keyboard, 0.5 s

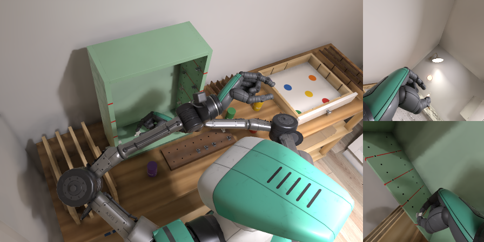R -63 946 609, -78 26 -56, -62 -20 76, 2, tips 15 33 124, 16 57 125, 7 44 69, -10 41 61, -22 40 55. L 285 551 504, 97 -11 -20, -16 30 -94, 9, tips 15 -30 124, 15 -65 125, 7 -43 74, -10 -40 66, -22 -39 59. Base. Camera 1126, 8 81 57, 99 -10 0

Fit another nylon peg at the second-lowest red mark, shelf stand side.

R> a59 r19 w57 k16 e9 j5 x2
